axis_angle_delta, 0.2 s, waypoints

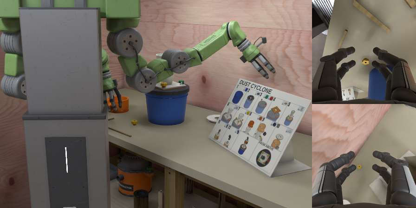R 249 -836 289, -20 -68 -71, -96 28 0, 40, tips 19 -28 147, 18 28 146, -18 28 146, -18 -28 147. L 409 -132 86, -9 -26 -96, 96 -29 -2, 40, tips 18 28 147, 18 -28 146, -18 -28 147, -18 28 147. Base. Camera -1381 -255 594, 96 -4 -27, -4 -100 0

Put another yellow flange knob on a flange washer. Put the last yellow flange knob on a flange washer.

right position: 0.8 0.1 0.5; rotation: 0.61 0.56 0.56 1.8; gripper: 4.0; thumb: 0.0 0.0 0.0; index: 0.0 0.0 0.0; middle: 0.0 0.0 0.0; ring: 0.0 0.1 -0.1
left position: -0.3 -1.3 -0.1; rotation: 0.38 -0.18 0.91 2.7; gripper: 3.9; thumb: 0.0 0.0 0.0; index: 0.0 0.0 0.0; middle: 0.0 0.1 0.0; ring: 0.0 0.0 0.0
base: 0.0 0.0 0.0
